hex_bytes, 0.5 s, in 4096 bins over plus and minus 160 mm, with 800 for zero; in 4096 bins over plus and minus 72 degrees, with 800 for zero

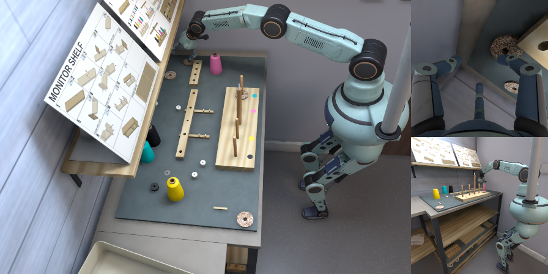R -202 1121 1417, -42 85 33, -20 26 -94, 73, tips 0 -45 146, 39 22 146, -39 22 147. Base. Camera 2053, -6 79 61, 100 8 0

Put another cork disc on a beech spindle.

85D8258798008008007B5800800800800800800800800800800800800
